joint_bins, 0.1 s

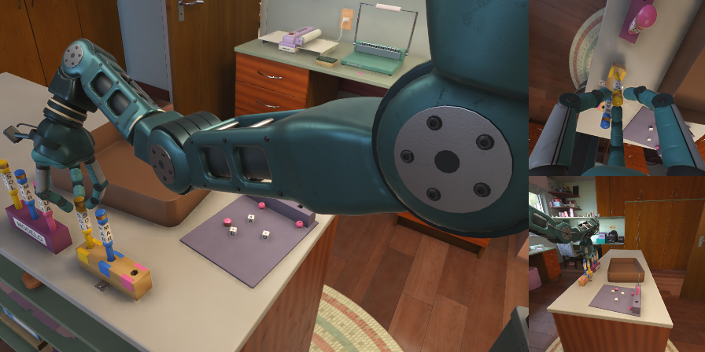R joints 28 57 50 42 -106 98, 608 -202 167, 0 0 -100, -40 -92 0, 24, tips 0 -20 153, 18 10 152, -18 10 153. Torso joints 672. Base. Camera 158 244 614, 20 -80 -56, -96 -28 6

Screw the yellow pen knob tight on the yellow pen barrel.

128 129 126 128 129 127 42 128 128 128 128 128 128 128 128 128 128 128 128 128
